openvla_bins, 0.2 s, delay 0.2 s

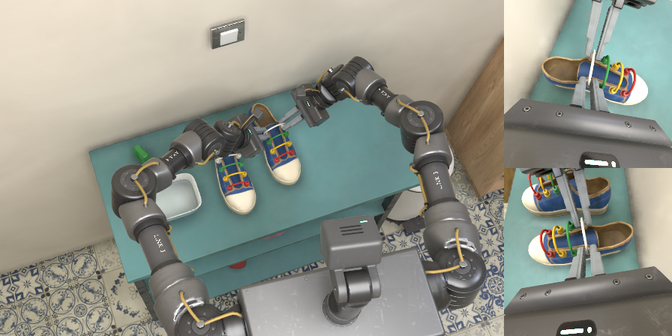R 93 -124 1985, -67 48 57, -47 -87 18, 10. L 31 -94 1970, 51 -10 85, 46 87 -17, 10. Base. Camera 2674, 3 -38 -92

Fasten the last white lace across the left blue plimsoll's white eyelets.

133 124 123 129 129 128 1 125 128 121 128 128 127 0 128 128 128
